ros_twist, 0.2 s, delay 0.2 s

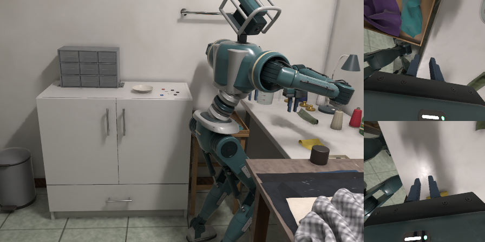R 329 -71 880, 1 0 -100, 98 -21 1, 21. L 311 272 844, -1 -4 -100, 98 -21 0, 27. Base. Camera -842 -1400 1416, 36 87 -35, 93 -37 4

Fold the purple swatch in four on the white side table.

right_twist: {linear: {x: 0.000, y: 0.000, z: 0.000}, angular: {x: 0.00, y: 0.00, z: 0.00}}
right_gripper: {position: 0.021}
left_twist: {linear: {x: -0.088, y: 0.133, z: -0.071}, angular: {x: 0.07, y: -0.02, z: 0.24}}
left_gripper: {position: 0.024}
cmd_vel: {linear: {x: 0.000, y: 0.000}, angular: {z: 0.00}}
